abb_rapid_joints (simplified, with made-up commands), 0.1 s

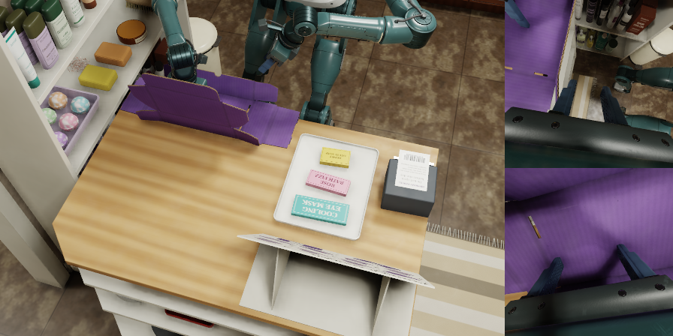R joints 82 13 -85 53 -98 87 -146, 596 -100 835, 1 0 -100, -10 99 0, 88. L joints 74 46 -73 116 -88 69 -18, 412 61 912, 5 -53 -85, -100 -9 0, 40. Torso joints 322. Base. Camera 1482 544 2051, -51 -26 -82, -40 91 -4
T_ROB_R: MoveAbsJ [81.9,12.8,-85.3,53.0,-98.3,87.0,-145.7], v10, fine, tool0;
T_ROB_R: g_MoveTo 88.2;
T_ROB_L: MoveAbsJ [74.3,45.7,-73.2,115.6,-88.0,68.9,-18.1], v10, fine, tool0;
T_ROB_L: g_MoveTo 40.1;
Set_torso [322.2];
Set_base [0.0,0.0,0.0];

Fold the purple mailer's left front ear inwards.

T_ROB_R: MoveAbsJ [80.3,12.2,-85.8,51.6,-98.7,85.4,-146.7], v150, fine, tool0;
T_ROB_R: g_MoveTo 88.3;
T_ROB_L: MoveAbsJ [71.8,46.7,-74.2,115.6,-89.7,67.1,-19.6], v100, fine, tool0;
Set_torso [321.0];
Set_base [0.0,-0.1,0.0];
